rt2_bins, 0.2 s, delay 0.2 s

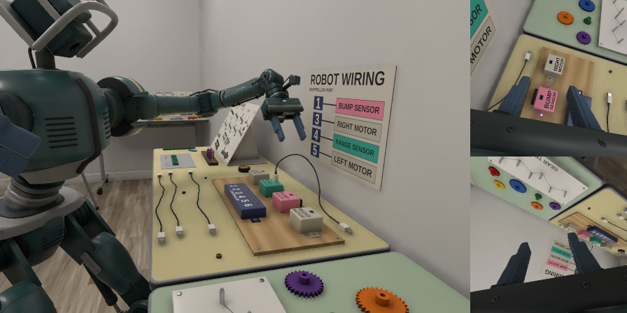R 402 -337 290, 57 56 -61, -82 32 -48, 56. L 557 301 218, 44 -54 -71, -77 -64 0, 56. Base. Camera 699 -527 359, -34 91 -24, 94 35 1

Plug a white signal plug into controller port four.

0 127 127 134 144 148 115 126 154 121 102 133 132 127 126 128 128 128
